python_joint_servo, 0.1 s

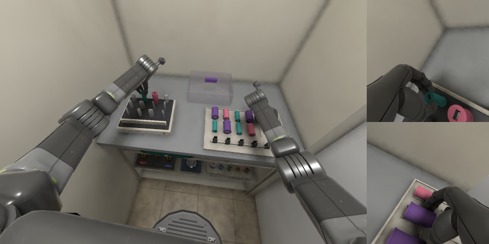R joints 49 10 -31 48 -11 -86 110, 631 -306 33, 26 1 -97, 3 -100 0, 34, tips 15 24 124, 24 73 125, 7 73 125, -10 40 66, -21 39 59. L joints 63 22 -53 51 18 -85 81, 654 324 111, 2 -1 -100, -51 -86 0, 17, tips 15 -28 124, 24 -60 125, 7 -61 125, -10 -43 56, -22 -42 51. Torso joints 397. Base. Head 9 51. Camera 69 13 643, 62 10 -78, 16 -99 0
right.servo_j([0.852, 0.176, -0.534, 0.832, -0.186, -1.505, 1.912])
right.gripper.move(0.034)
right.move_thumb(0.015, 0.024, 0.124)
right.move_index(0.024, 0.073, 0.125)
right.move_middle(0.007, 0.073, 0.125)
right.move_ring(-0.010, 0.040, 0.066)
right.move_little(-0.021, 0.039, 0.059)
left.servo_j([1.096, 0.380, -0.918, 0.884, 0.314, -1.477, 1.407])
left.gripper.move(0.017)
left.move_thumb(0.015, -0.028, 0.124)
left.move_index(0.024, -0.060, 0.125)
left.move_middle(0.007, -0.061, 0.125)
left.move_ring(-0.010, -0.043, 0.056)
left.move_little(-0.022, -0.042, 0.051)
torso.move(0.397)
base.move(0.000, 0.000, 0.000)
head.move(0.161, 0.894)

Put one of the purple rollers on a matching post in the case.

right.servo_j([0.854, 0.176, -0.533, 0.834, -0.185, -1.508, 1.910])
right.gripper.move(0.017)
right.move_thumb(0.017, 0.047, 0.117)
right.move_index(0.023, 0.059, 0.122)
right.move_middle(0.006, 0.060, 0.121)
right.move_ring(-0.010, 0.040, 0.063)
right.move_little(-0.021, 0.039, 0.057)
left.servo_j([1.089, 0.377, -0.919, 0.881, 0.309, -1.470, 1.413])
left.gripper.move(0.003)
left.move_thumb(0.016, -0.031, 0.123)
left.move_index(0.023, -0.059, 0.125)
left.move_middle(0.006, -0.060, 0.125)
left.move_little(-0.021, -0.042, 0.051)
head.move(0.158, 0.894)
